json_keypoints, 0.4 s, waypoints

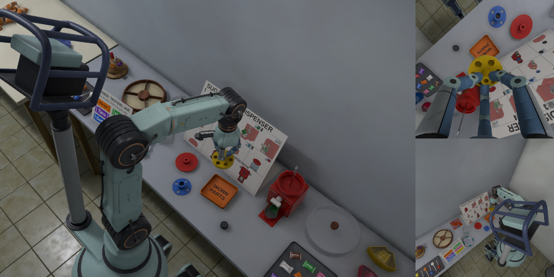R 350 -54 262, -4 1 -100, 90 43 -3, 13, tips 0 -12 146, 14 9 146, -12 7 146. Base. Camera -220 -511 1324, 44 41 -80, 69 -72 1
{"arm": {"points": [353.8, -54.6, 381.7, 334.9, -60.9, 262.2, 364.2, -46.8, 261.3], "thumb": [0.0, -12.4, 146.1], "index": [14.2, 8.5, 146.1], "middle": [-11.9, 7.0, 146.1]}, "base": [0.0, 0.0, 0.000]}

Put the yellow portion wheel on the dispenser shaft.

{"arm": {"points": [404.0, -185.8, 423.1, 390.5, -186.8, 303.5, 410.4, -183.2, 302.9], "thumb": [0.0, -1.9, 140.9], "index": [1.0, 0.8, 138.7], "middle": [1.5, 0.1, 139.3]}}
